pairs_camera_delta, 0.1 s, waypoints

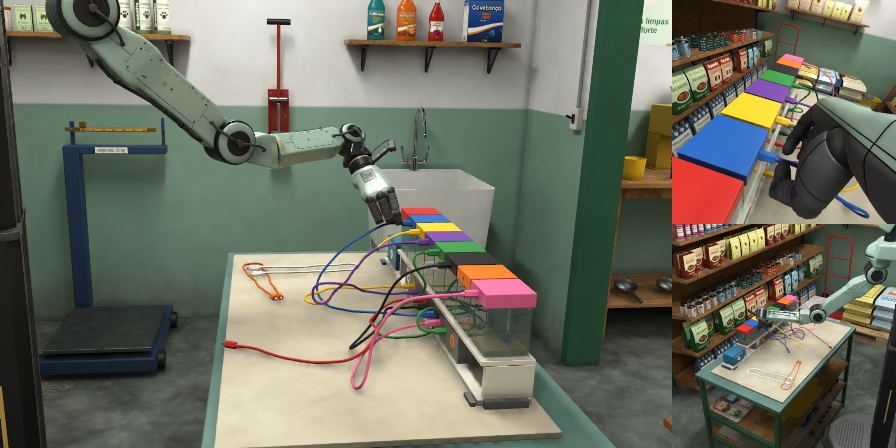R 152 3 1649, 40 90 19, 7 17 -98, 5, tips 23 39 128, 24 73 130, 8 54 87, -14 48 79. Base. Camera 595, 2 -97 -24

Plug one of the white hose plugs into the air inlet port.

position x=-19 y=-49 z=-12 rotation rx=+0.0 ry=-0.1 rz=+0.1 grip=-1 thumb thumb_x=+0 thumb_y=-1 thumb_z=+0 index index_x=+0 index_y=+1 index_z=+0 middle middle_x=+0 middle_y=-1 middle_z=+2 ring ring_x=+0 ring_y=+0 ring_z=+0 | base forward=+0 left=+0 turn_left=+0.0
